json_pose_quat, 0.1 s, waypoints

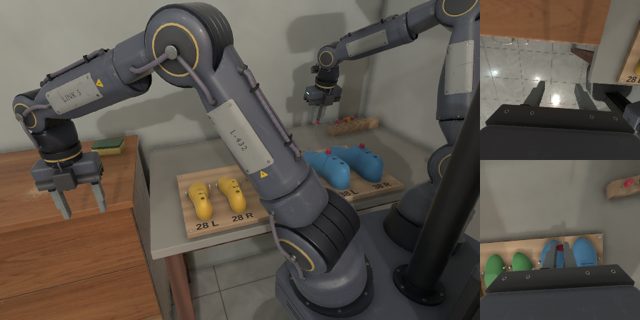R 506 -180 144, 21 -4 -98, -17 -98 0, 13. L 376 560 130, 0 0 -100, -18 -98 0, 60. Base. Camera -195 458 499, 79 -38 -49, -45 -89 -3
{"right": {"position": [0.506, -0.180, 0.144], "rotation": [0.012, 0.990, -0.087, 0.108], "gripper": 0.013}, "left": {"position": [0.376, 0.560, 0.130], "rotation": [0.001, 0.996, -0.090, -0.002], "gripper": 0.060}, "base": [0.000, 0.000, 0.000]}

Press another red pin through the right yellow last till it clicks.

{"right": {"position": [0.481, -0.092, 0.144], "rotation": [0.010, 0.991, -0.086, 0.106], "gripper": 0.000}, "left": {"rotation": [-0.002, 0.996, -0.090, 0.004]}}
